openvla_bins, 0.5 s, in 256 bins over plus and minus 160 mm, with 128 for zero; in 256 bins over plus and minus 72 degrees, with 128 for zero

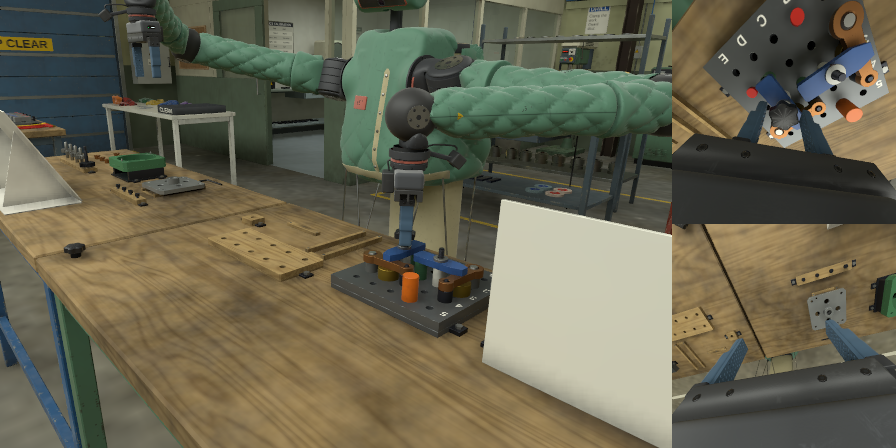R -487 -392 1260, -1 95 31, -64 -24 73, 110. L 124 17 872, -1 95 31, -11 30 -95, 47. Base. Camera 382, 1 -95 -31

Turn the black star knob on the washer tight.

128 128 128 128 128 128 255 128 128 128 128 158 138 0 128 128 128
